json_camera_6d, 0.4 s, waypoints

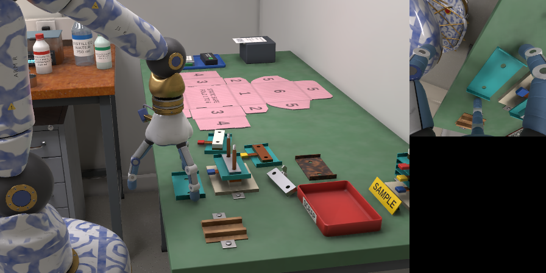R -67 88 1077, 1 92 38, 99 -7 14, 137, tips 0 -77 147, 66 38 147, -66 38 147. Base. Camera 1362, -2 -92 -38
{"arm": {"position": [-0.067, 0.088, 1.077], "rotation": [-0.154, -0.374, 0.915, 0.988, -0.072, 0.137], "gripper": 0.137, "thumb": [0.000, -0.077, 0.147], "index": [0.066, 0.038, 0.147], "middle": [-0.066, 0.038, 0.147]}, "base": [0.000, 0.000, 0.000]}

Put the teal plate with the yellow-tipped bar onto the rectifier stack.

{"arm": {"position": [-0.066, 0.054, 1.065], "rotation": [-0.154, -0.374, 0.915, 0.988, -0.072, 0.137], "gripper": 0.138, "thumb": [0.000, -0.078, 0.147], "index": [0.067, 0.038, 0.147], "middle": [-0.066, 0.038, 0.147]}, "base": [0.000, 0.000, 0.000]}
